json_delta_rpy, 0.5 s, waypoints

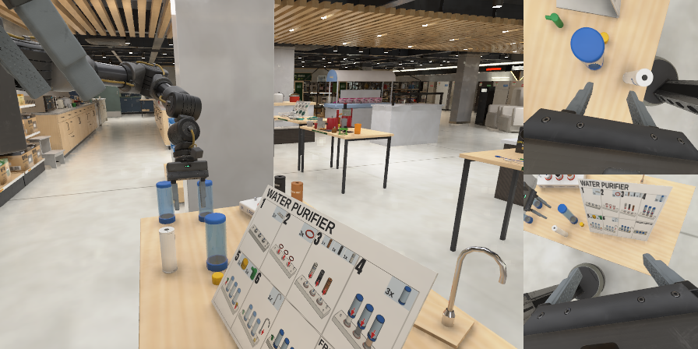R 538 -121 485, 21 46 -86, 91 -42 0, 110. L 393 405 164, 19 -31 -93, -82 -57 2, 61. Base. Camera 797 -376 480, -24 94 -26, 97 24 0

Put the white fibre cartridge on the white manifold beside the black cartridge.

{"right": {"position": {"x": 0.0, "y": -0.1, "z": 0.0}}, "left": {"position": {"x": -36.1, "y": -69.9, "z": -8.1}, "rotation": {"roll": -3.7, "pitch": -4.3, "yaw": -17.8}, "grip": 0.57}}
